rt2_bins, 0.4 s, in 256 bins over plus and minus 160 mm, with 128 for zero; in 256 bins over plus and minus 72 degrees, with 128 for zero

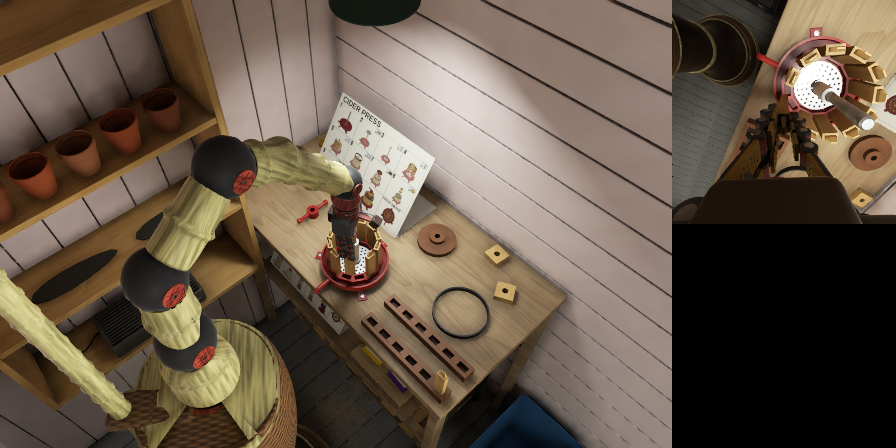R 366 -367 199, -1 0 -100, 89 -45 -1, 13. Base. Camera -497 -314 1442, 61 -2 -79, -9 -99 -5

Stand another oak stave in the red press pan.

0 135 131 107 128 128 129 255 128 128 128
